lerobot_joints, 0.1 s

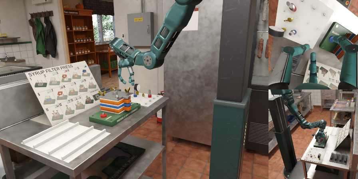R joints 7 27 86 -42 -107 -112, 501 -125 131, -7 1 -100, 3 100 1, 57, tips 0 -21 152, 62 36 153, -16 9 153. Torso joints 831. Base. Camera -231 902 435, 53 -80 -27, -84 -54 -4
{"j1.pos": 7.4, "j2.pos": 27.4, "j3.pos": 85.9, "j4.pos": -42.0, "j5.pos": -107.0, "j6.pos": -112.1, "grip.pos": 39, "thumb_x.pos": 0.0, "thumb_y.pos": -20.7, "thumb_z.pos": 152.2, "index_x.pos": 61.7, "index_y.pos": 35.6, "index_z.pos": 152.5, "middle_x.pos": -16.3, "middle_y.pos": 9.4, "middle_z.pos": 152.6, "t1.pos": 830.7, "forward.pos": 0.0, "left.pos": 0.0, "turn_left.pos": 0.0}

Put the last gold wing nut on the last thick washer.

{"j1.pos": 14.9, "j2.pos": 25.2, "j3.pos": 83.2, "j4.pos": -41.5, "j5.pos": -101.6, "j6.pos": -109.4, "grip.pos": 34, "thumb_x.pos": 0.0, "thumb_y.pos": -18.5, "thumb_z.pos": 152.5, "index_x.pos": 58.1, "index_y.pos": 33.5, "index_z.pos": 152.7, "middle_x.pos": -15.9, "middle_y.pos": 8.7, "middle_z.pos": 152.7, "t1.pos": 830.7, "forward.pos": 0.0, "left.pos": 0.0, "turn_left.pos": 0.0}
